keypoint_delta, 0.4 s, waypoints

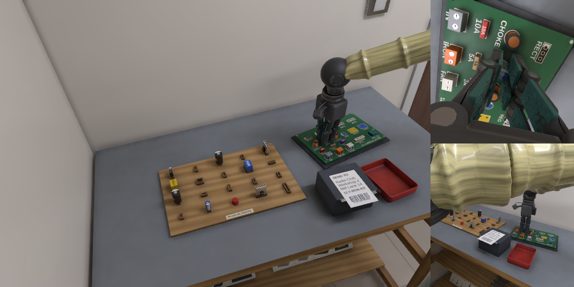R 302 719 833, 1 100 1, -45 0 89, 11. Base. Camera 766, -6 65 75, 100 9 0

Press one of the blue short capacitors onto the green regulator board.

R500496501508501485494501512 B500500500
